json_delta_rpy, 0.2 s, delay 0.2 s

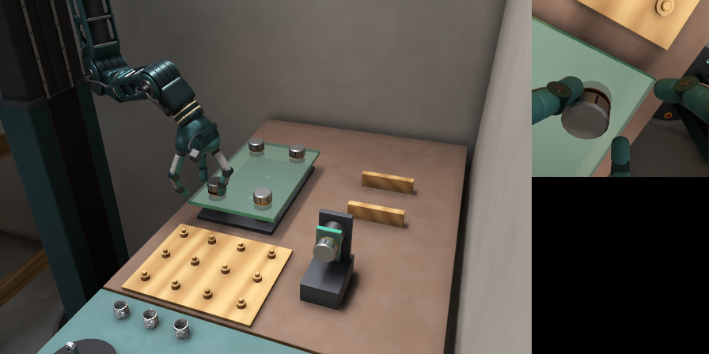R 406 -141 78, 0 0 -100, -100 9 0, 68, tips 0 -45 153, 36 21 152, -36 21 153. Base. Camera 862 -926 619, -32 80 -51, 94 35 -3

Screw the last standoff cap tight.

{"arm": {"position": {"x": 22.1, "y": 11.3, "z": 0.1}, "rotation": {"roll": 0.0, "pitch": 0.1, "yaw": 1.4}, "grip": 0.44}}
